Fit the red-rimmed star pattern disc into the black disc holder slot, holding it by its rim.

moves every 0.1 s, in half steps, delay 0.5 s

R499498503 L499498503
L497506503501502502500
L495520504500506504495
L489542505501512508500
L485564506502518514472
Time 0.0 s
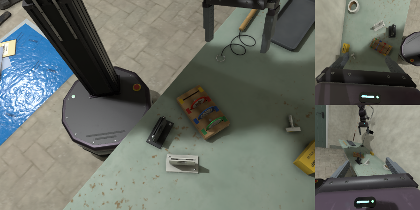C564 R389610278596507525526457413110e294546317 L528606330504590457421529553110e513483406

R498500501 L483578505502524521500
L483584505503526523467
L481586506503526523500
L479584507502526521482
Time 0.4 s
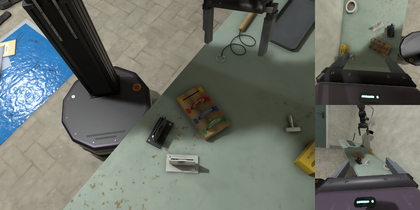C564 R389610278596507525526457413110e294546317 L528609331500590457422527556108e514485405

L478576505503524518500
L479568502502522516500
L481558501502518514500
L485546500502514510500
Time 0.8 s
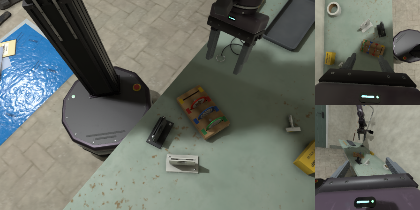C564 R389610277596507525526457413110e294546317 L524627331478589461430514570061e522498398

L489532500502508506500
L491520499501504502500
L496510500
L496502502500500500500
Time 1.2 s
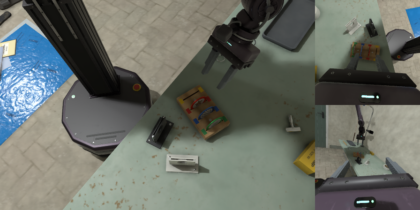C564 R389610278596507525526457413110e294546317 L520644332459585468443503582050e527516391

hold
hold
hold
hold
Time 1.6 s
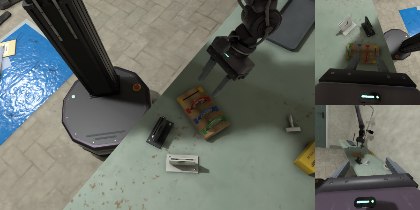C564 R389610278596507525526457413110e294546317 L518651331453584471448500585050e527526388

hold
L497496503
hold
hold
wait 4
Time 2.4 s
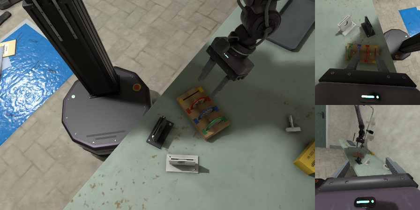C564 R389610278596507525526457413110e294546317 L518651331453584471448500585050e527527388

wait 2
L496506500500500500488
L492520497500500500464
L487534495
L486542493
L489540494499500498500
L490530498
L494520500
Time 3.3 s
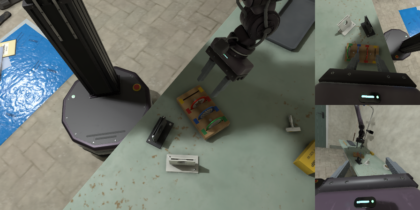C564 R389610278596507525526457413110e294546317 L517653331453584472448500585050e527527388

L496512502
L496504502
hold
L498498501500500500486
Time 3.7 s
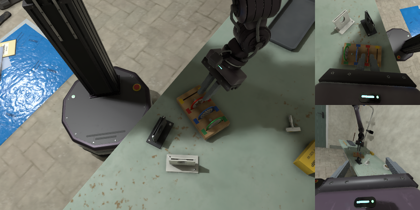C564 R389610277596507525526457413110e294546317 L515662329453584471448500585014e526535385

hold
hold
hold
hold
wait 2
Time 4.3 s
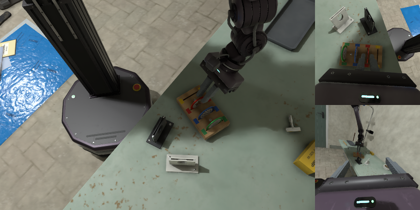C564 R389610278596507525526457413110e294546317 L515664329454584471448500585014e525538384

hold
L498488501
L498476501
L499462503
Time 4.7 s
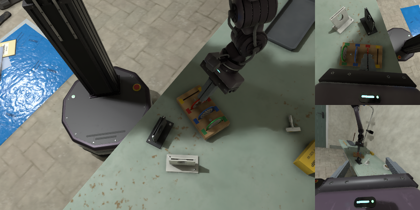C564 R389610278596507525526457413110e294546317 L515664329453584471448500585001e526538384

L494450502500498500500
L482438494500486500500
L467434483501476497500
L445452471503470497500
L427472459504466498500
L423488454502466499500
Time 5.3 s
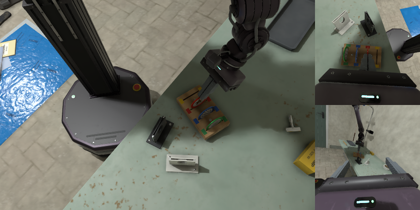C564 R389610278596507525526457413110e294546317 L515660329454584471448500585001e526534386

L425496455501468497500
L429500460501472497500
L439502467501478497500
L453508476501482497500
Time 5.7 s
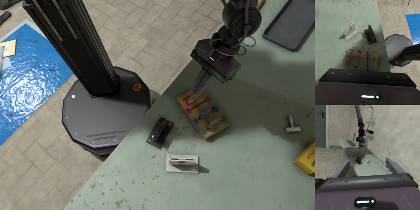C564 R389610278596507525526457413110e294546317 L508647325460585465435500576001e527522389

L465514482502488499500
L479514491500494500500
L492512497
hold
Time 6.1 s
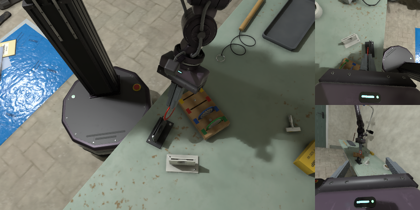C564 R389610277596507525526457413110e294546317 L491646315471586458418500557001e527526388

hold
hold
hold
hold
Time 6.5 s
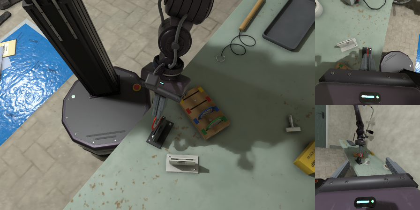C564 R389610278596507525526457413110e294546317 L483649310476587456413500549001e527533385

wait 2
R499498503
L499502503
L499506503500498500500
L500508500
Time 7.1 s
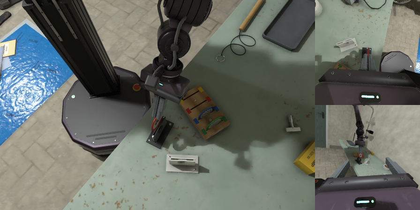C564 R389610278596507525526457413110e294546317 L483650310476587456413500549001e526534385

L500508500500498500500
L498508501
L499508503
L499506503
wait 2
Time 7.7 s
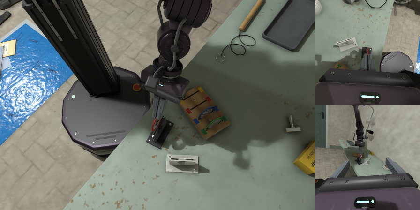C564 R389610278596507525526457413110e294546317 L483651310476587456412500548001e526535385

hold
L499508503
L499518503
L499528503
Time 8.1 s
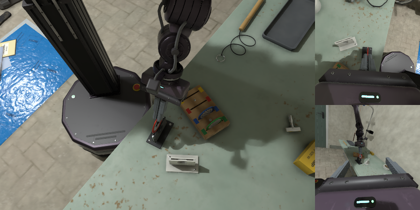C564 R389610278596507525526457413110e294546317 L483653310476587456412500548001e526536385

L498534501
L498530501e494524485
L499522503
L499514503
L499510503
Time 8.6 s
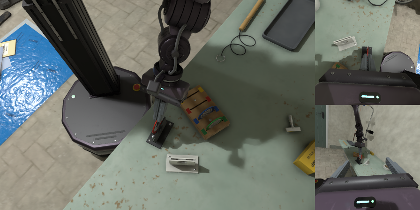C564 R389610278596507525526457413110e294546317 L483655310476587456412500548001e526538384

hold
hold
hold
L499504503502500499515
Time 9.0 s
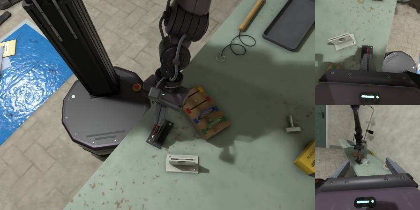C564 R389610278596507525526457413110e294546317 L483662310476587456412500548001e524543382

hold
hold
L499504503500500500500
hold
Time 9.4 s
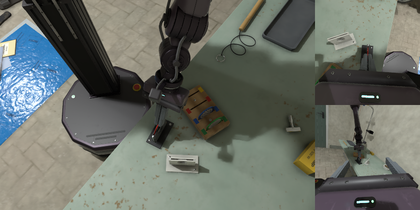C564 R388610278596507525526457413110e294546317 L483663310476587456412500548001e524544382

hold
L501494502
L502486504
L500474506500500500531
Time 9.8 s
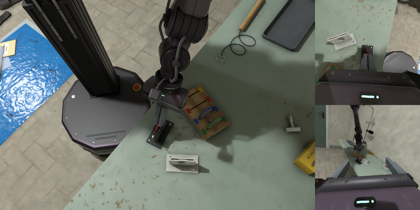C564 R388610278596507525526457413110e294546317 L483663310476587457412500548010e524544382

L504454509
L506436515500500500540
L508430518500500500540
L508432520500500500540
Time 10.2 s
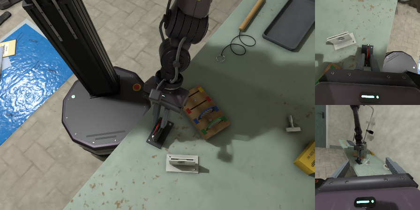C564 R389610278596507525526457413110e294546317 L483664310476587456412500548016e524544382

L507444517500500500540
L503456514500500500537
L504470509
L502482506
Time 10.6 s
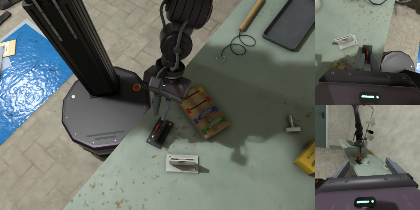C564 R389610278596507525526457413110e294546317 L484654312476587456412500548016e526535385

hold
hold
hold
L499498503
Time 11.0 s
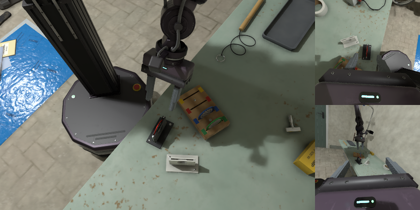C564 R389610278596507525526457413110e294546317 L486641316477587456412500547056e527523389

hold
hold
hold
hold
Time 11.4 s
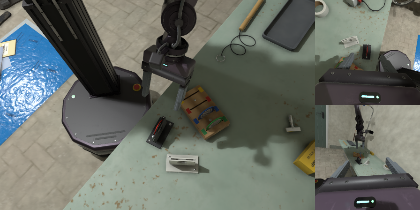C564 R389610278596507525526457413110e294546317 L487639316476587457412500547080e527521389

hold
hold
hold
hold
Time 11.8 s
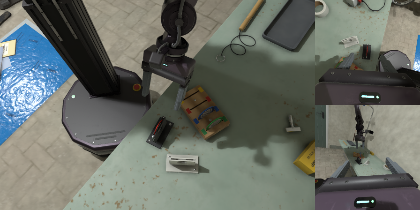C564 R389610278596507525526457413110e294546317 L487639316476587457412500547080e527521389

hold
hold
hold
hold
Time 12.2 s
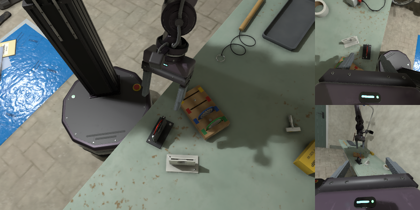C564 R389610278596507525526457413110e294546317 L487639316476587457412500547080e527521389

done
